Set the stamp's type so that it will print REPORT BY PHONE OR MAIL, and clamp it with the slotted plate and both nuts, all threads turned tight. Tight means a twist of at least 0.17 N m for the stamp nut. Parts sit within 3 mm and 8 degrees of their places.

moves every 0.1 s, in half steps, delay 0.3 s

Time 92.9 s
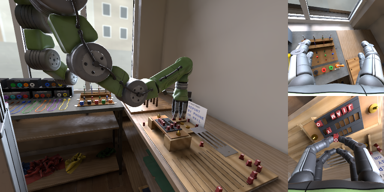C516 R547573416501600499495501600008t518488647i518512647m482506646r482494646e489531368 L402520550510562578596474508126t518574647i518426647m482426647r482574647e389534445

R499520499
R500512497
R500506497
R500502497
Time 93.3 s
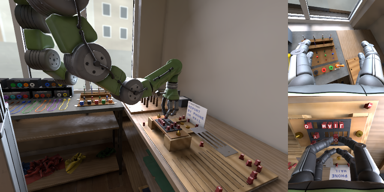C516 R540576424500600499464501593008t518488647i518512647m482506646r482494646e486531372 L402520550510562578596474508126t518574647i518426647m482426647r482574647e389534445

hold
hold
hold
hold
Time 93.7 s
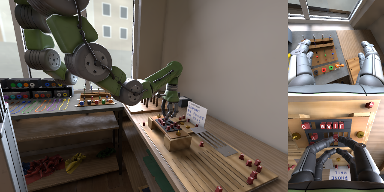C516 R540578424500600500464500593008t518488647i518512647m482506646r482494646e486532371 L402520550510562578596474508126t518574647i518426647m482426647r482574647e389534445

hold
R498504496504500501500
R498510496509498503500
R498514496507498504500
R500512497
R500508497
R500506497
